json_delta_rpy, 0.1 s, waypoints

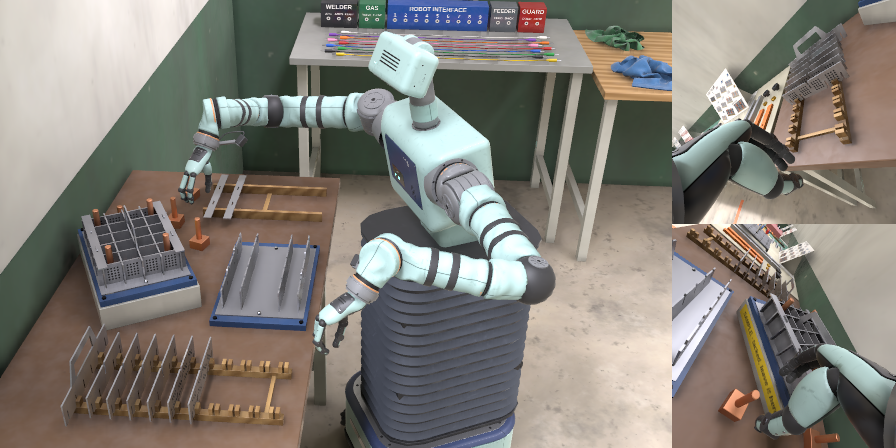R 607 -139 143, 2 1 -100, 79 62 2, 52, tips 13 7 105, 18 72 105, 3 72 105. L 478 471 114, 9 1 -100, -96 -25 -9, 14, tips 12 -26 105, 17 -52 106, 4 -53 106. Base. Camera 864 1588 1105, -29 -80 -52, -94 33 0

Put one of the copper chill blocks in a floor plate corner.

{"right": {"position": {"x": 11.0, "y": 15.4, "z": -39.0}, "rotation": {"roll": -0.1, "pitch": 1.3, "yaw": 8.2}, "thumb": {"thumb_x": 0.1, "thumb_y": 0.1, "thumb_z": 0.0}, "middle": {"middle_x": 0.0, "middle_y": -0.3, "middle_z": 0.0}}, "left": {"position": {"x": 0.0, "y": -0.8, "z": 0.3}, "rotation": {"roll": 0.3, "pitch": -0.1, "yaw": -0.5}, "grip": 0.17, "thumb": {"thumb_x": 0.1, "thumb_y": 0.0, "thumb_z": 0.0}, "index": {"index_x": 0.0, "index_y": 0.5, "index_z": -0.9}, "middle": {"middle_x": -1.0, "middle_y": 0.3, "middle_z": -0.4}}, "base": {"forward": 0.5, "left": -1.0, "turn_left": 0.1}}
